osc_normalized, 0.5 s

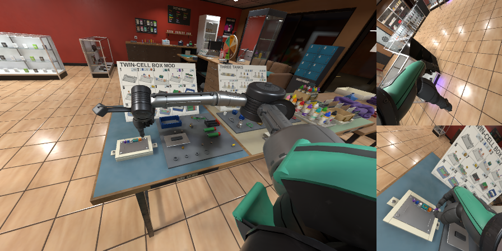R 533 -192 62, 3 -1 -100, 94 -35 4, 0, tips 15 37 123, 16 57 125, 7 44 68, -10 41 61, -22 40 55. L 477 360 298, 0 0 -100, -85 -53 0, 96, tips 15 12 123, 21 -106 124, 4 -106 125, -13 -107 122, -28 -104 102. Base. Head -40 30. Camera 129 -58 401, 59 -56 -58, -64 -76 9

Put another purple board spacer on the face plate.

[-0.001, 0.002, -0.033, 0.000, 0.000, 0.000, 1.00, 0.000, 0.000, 0.000, 0.000, 0.000, 0.000, 0.000, 0.000, 0.000, 0.000, 0.000, 0.000, 0.000, 0.000, 0.000, 0.000, 0.000, 0.000, 0.000, 0.000, 0.000, -1.00, 0.000, 0.000, 0.000, 0.000, 0.000, 0.000, 0.000, 0.000, 0.000, 0.000, 0.000, 0.000, 0.000, 0.000, 0.000, 0.000, 0.000, 0.000, 0.000, 0.000]
